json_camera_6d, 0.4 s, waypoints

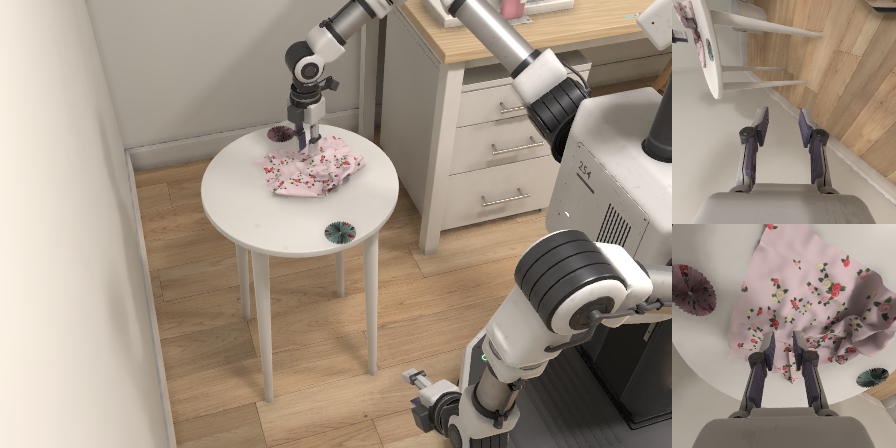R -66 -178 1602, 0 72 69, 81 40 -42, 23. L 137 284 1203, -30 -5 95, 32 94 15, 40. Camera 1662, 0 -72 -70
{"right": {"position": [-0.066, -0.178, 1.602], "rotation": [0.583, -0.561, 0.588, 0.812, 0.405, -0.420], "gripper": 0.023}, "left": {"position": [0.137, 0.284, 1.203], "rotation": [0.900, -0.347, 0.263, 0.316, 0.937, 0.151], "gripper": 0.040}}

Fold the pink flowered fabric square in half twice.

{"right": {"position": [-0.061, -0.168, 1.589], "rotation": [0.374, -0.643, 0.669, 0.927, 0.259, -0.270], "gripper": 0.014}, "left": {"position": [0.137, 0.284, 1.203], "rotation": [0.900, -0.347, 0.263, 0.316, 0.936, 0.152], "gripper": 0.040}}
